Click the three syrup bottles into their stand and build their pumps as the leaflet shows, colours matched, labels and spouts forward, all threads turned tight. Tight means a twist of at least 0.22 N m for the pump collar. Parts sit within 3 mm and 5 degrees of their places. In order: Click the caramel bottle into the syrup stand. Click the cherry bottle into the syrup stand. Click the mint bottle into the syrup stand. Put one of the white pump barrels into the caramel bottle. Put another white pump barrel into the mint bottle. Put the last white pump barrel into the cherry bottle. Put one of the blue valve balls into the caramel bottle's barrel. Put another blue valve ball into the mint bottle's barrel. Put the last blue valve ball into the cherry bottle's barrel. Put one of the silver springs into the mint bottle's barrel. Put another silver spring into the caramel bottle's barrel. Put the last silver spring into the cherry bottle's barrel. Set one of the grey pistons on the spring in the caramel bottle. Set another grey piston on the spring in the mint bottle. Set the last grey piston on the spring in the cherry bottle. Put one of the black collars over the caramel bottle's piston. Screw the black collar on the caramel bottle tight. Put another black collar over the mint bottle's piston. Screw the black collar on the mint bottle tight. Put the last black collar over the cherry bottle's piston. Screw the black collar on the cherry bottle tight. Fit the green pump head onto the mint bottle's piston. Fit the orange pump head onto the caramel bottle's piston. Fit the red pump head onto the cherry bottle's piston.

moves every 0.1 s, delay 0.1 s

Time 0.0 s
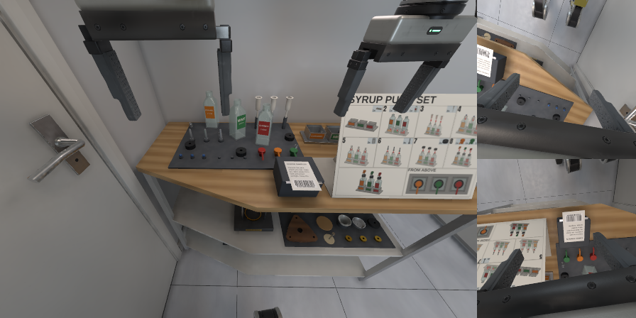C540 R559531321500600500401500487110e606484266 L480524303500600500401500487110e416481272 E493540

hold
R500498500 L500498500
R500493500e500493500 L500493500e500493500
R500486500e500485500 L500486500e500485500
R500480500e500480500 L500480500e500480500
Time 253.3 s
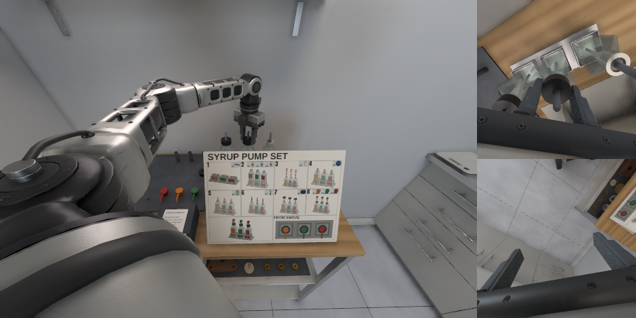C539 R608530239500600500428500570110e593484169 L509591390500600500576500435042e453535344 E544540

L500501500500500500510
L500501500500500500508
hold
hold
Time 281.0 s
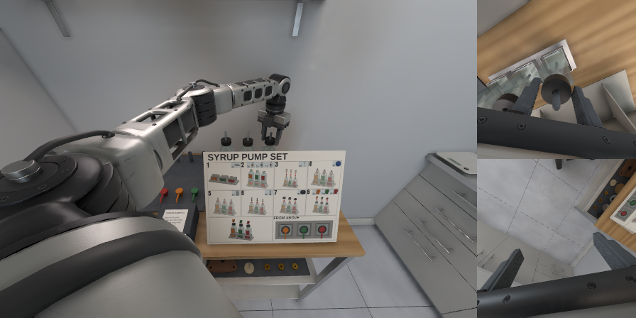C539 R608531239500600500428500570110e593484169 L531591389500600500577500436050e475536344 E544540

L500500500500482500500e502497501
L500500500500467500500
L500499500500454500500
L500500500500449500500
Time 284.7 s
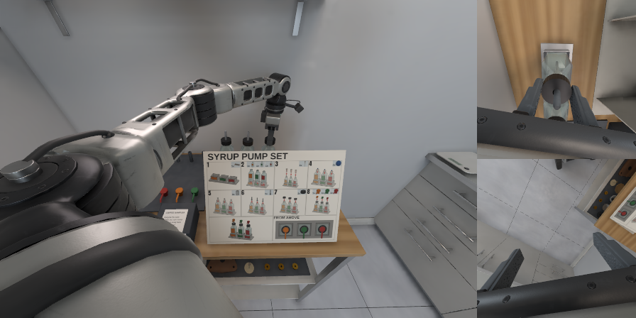C539 R608530239500600500428500570110e593484169 L531590389500600500473500404042e475535344 E544540

L500503500500533500500
L500503500500547500500
L500503500500552500500
L500503500500553500500e501498501
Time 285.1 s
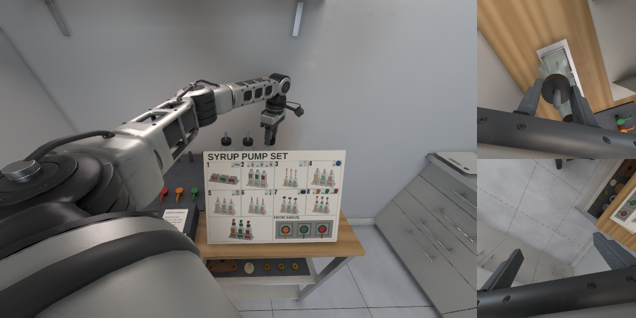C539 R608530239500600500428500570110e593484170 L531590389500600500433500425042e475536344 E544540

L500503500500553500500
L500503500500553500500
L500503500500554500500
L500503500500554500500
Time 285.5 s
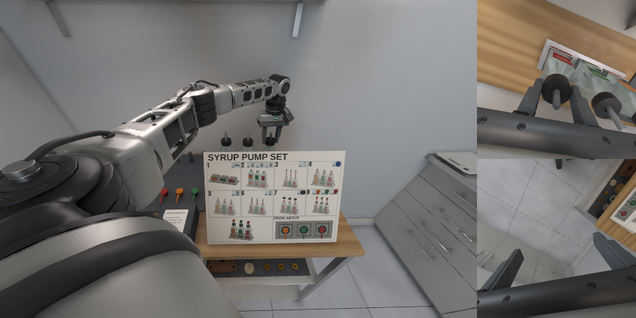C539 R608531239500600500428500570110e593484169 L531591389500600500400500496042e475536344 E544540

L500503500500553500500e501498501
L500503500500553500500
L500503500500553500500
L500503500500553501500
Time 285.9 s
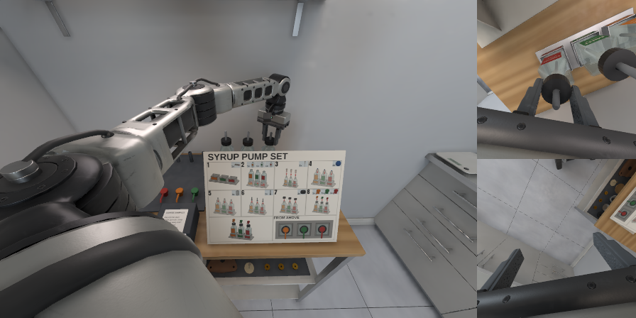C539 R608530239500600500428500570110e593484170 L531591389500600500436500577042e475535344 E544540

L500503500500554500500
L500503500500554500500
L500503500500553500500e499497500
L500503500500553500500
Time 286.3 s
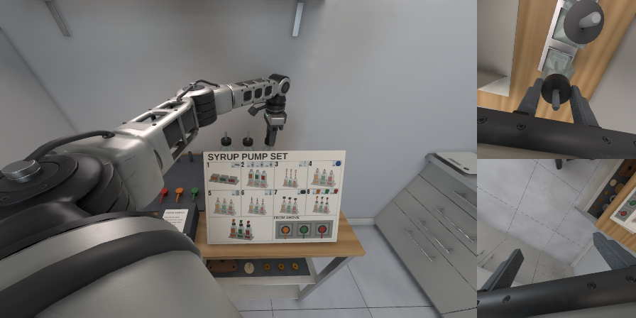C539 R608530239500600500428500570110e593484170 L531591389500600500512500599042e475535344 E544540

L500503500500553500500
L500503500500553500500
L500503500501553500500
L500503500501554500500
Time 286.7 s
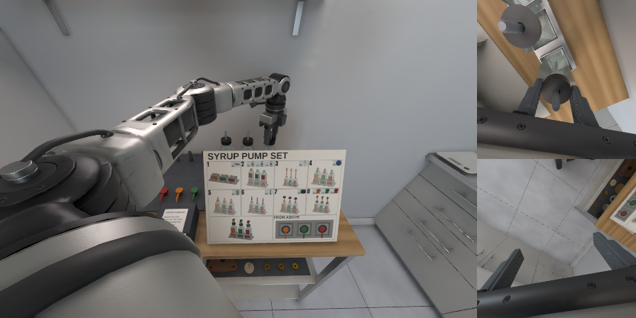C539 R608530239500600500428500570110e593484170 L531590389500600500580500560042e475535344 E544540

L500503500500554500500e500500500
L500503500500553500500
L500503500500553500500
L500503500500551500500
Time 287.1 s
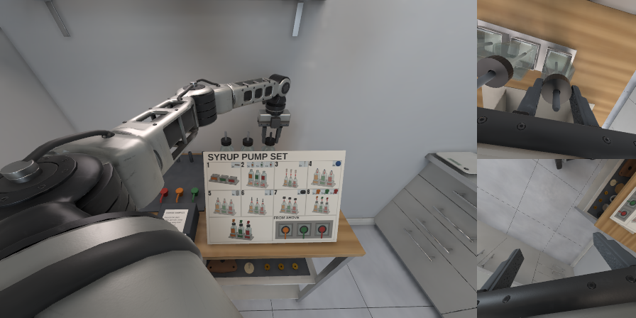C539 R608531239500600500428500570110e593484170 L531591389500600500598500483042e475536344 E544540

L500502500500539500500e501498501
L500501500500525500500
L500501500500512500500
hold
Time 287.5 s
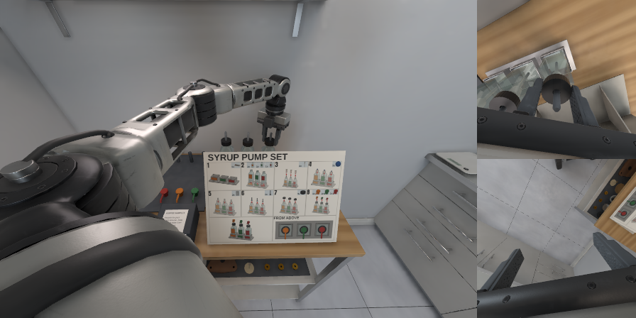C539 R608531239500600500428500570110e593484169 L531591389500600500577500437042e475535344 E544540

hold
L500501500500500500510
L500501500500500500508
L500500500500499500500
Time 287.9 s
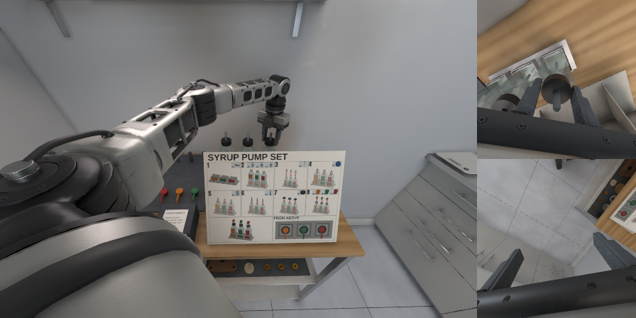C539 R608531239500600500428500570110e593484169 L531592389500600500577500436052e475535344 E544540

L500499500500492500500
L500499500500482500500
L500500500500467500500
L500501500500454500500
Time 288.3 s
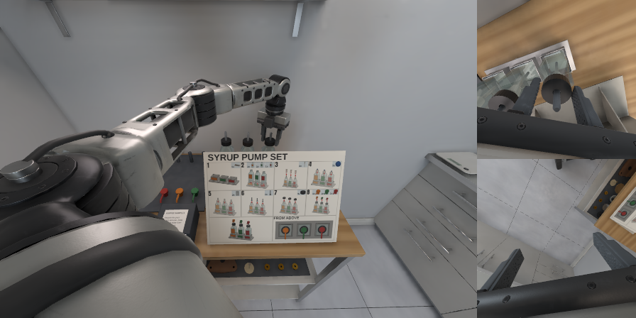C539 R608531239500600500428500570110e593484169 L531591389500600500588500453050e475536344 E544540

L500500500500449500500e500499500
L500499500500448500500
L500499500500447500500
L500501500500447500500
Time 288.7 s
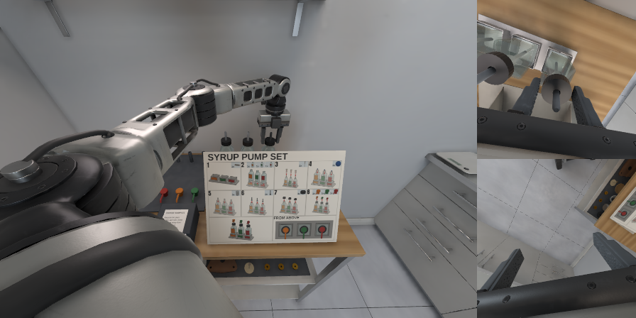C539 R608531239500600500428500570110e593484169 L531591389500600500596500529050e475536344 E544540

L501500500500447500500e499498499
L500500500500447500500
L500499500500447500500
L500500500500448500500
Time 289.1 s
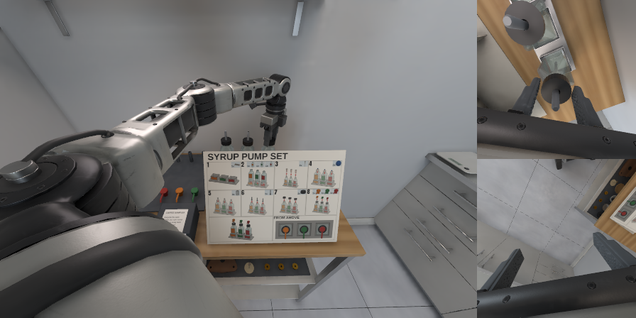C539 R608530239500600500428500570110e593484169 L531591389500600500553500584050e475535344 E544540

L500500500500448500500e500498500
L500500500500447500500
L500500500500447500500
L500500500500447500500
